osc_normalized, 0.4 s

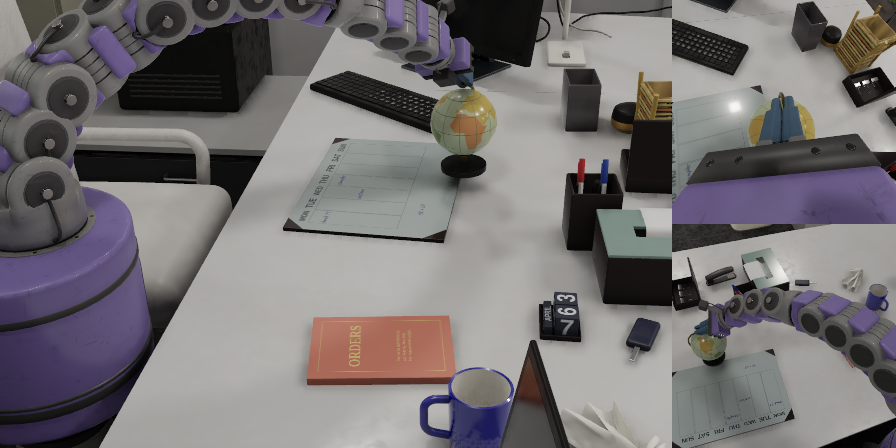R 841 -184 222, 78 12 -62, 35 -90 26, 5. Camera -450 -1176 805, 60 64 -48, 71 -70 -5

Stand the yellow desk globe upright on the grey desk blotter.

[-0.371, 0.393, 0.006, 0.000, 0.000, 0.001, 1.00]
